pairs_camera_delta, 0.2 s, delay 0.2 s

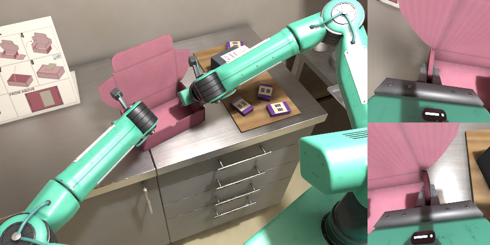R 7 -91 1055, -32 4 95, 84 -44 30, 9. L -180 3 989, -33 6 94, 85 -42 32, 9. Base. Camera 786, -4 -64 -76

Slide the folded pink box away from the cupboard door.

R: position x=-1 y=+7 z=+5 rotation rx=+0.0 ry=+0.0 rz=-0.6 grip=-2 | L: position x=+2 y=+4 z=+7 rotation rx=+0.0 ry=-0.1 rz=+0.1 grip=-1 | base forward=+0 left=+0 turn_left=+0.0
